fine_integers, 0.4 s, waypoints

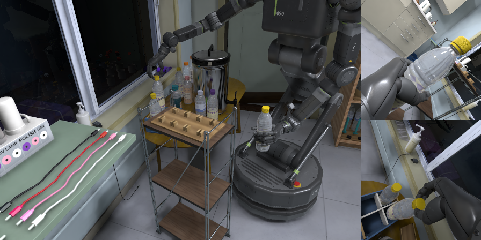R 424 -570 750, -2 -3 -100, 95 -30 -1, 22, tips 14 28 124, 23 65 125, 7 66 125, -10 43 56, -22 42 51. L 291 47 612, 74 -67 -1, -67 -74 -3, 27, tips 16 -21 124, 24 -75 128, 4 -51 115, -12 -51 117, -28 -91 108. Base. Camera 1127 658 1278, -49 -71 -51, -80 60 -6
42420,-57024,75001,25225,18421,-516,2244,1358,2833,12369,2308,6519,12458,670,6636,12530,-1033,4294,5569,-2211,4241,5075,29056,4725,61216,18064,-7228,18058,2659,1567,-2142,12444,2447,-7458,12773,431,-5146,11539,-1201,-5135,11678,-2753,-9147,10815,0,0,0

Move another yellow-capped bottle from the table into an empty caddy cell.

42410,-56929,70906,25200,18485,-571,754,1606,5848,11172,2187,5122,11980,584,4903,11729,-1055,4324,5561,-2172,4239,5063,29059,4729,61255,18127,-7249,18007,1202,1676,-3034,12356,2439,-7246,12768,464,-4875,11313,-1194,-4841,11531,-2746,-9216,10831,-2,-1,0
